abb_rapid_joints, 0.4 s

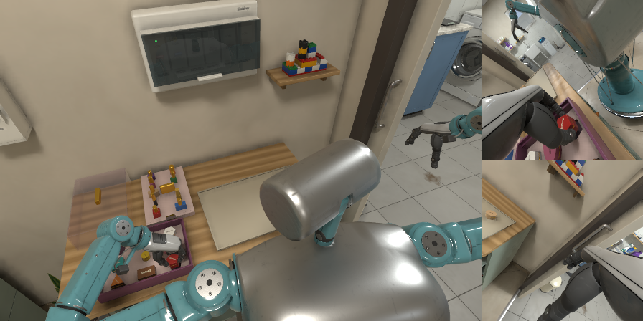R joints 132 96 -72 115 95 -97 19, 398 -463 256, 0 0 -100, 100 0 0, 96, tips 15 -12 123, 21 106 124, 4 106 125. L joints 116 110 -99 130 121 -76 -65, 307 358 54, 0 0 -100, -14 99 0, 15, tips 16 -26 124, 15 -67 125, 7 -45 63. Torso joints 176. Base. Camera -146 208 826, 74 -12 -66, -19 -98 -3
T_ROB_R: MoveAbsJ [131.9,96.3,-71.5,115.3,94.7,-97.3,19.5], vmax, fine, tool0;
T_ROB_R: g_MoveTo 96.0;
T_ROB_R: Set_thumb [15.1,-11.9,123.1];
T_ROB_R: Set_index [21.2,105.6,124.2];
T_ROB_R: Set_middle [4.0,106.2,125.3];
T_ROB_L: MoveAbsJ [116.0,110.1,-99.2,130.2,121.0,-76.2,-64.6], vmax, fine, tool0;
T_ROB_L: g_MoveTo 14.7;
T_ROB_L: Set_thumb [15.6,-26.2,124.1];
T_ROB_L: Set_index [14.8,-66.7,125.3];
T_ROB_L: Set_middle [6.8,-45.0,62.6];
Set_torso [176.0];
Set_base [0.0,0.0,0.0];

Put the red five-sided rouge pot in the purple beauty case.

T_ROB_L: MoveAbsJ [115.6,110.0,-99.7,130.4,120.4,-75.6,-64.8], vmax, fine, tool0;
T_ROB_L: g_MoveTo 0.0;
T_ROB_L: Set_thumb [15.6,-35.8,122.1];
T_ROB_L: Set_index [16.1,-56.9,123.1];
T_ROB_L: Set_middle [6.8,-45.0,62.5];
Set_base [-0.1,0.2,0.0];
